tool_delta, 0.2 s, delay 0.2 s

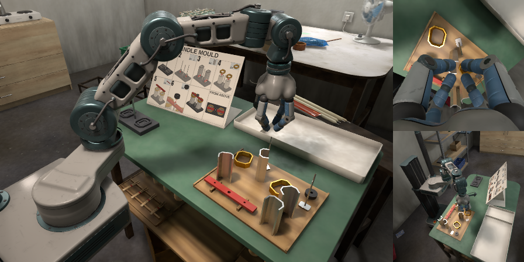R 223 409 658, 6 100 -1, 62 -4 -78, 21, tips 0 -20 157, 20 0 158, 0 20 158, -20 0 158. Base. Camera 602, 0 55 83, 100 0 0

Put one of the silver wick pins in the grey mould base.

R516495517505495497501t500500500i500500500m500500500r500500500 B500500500
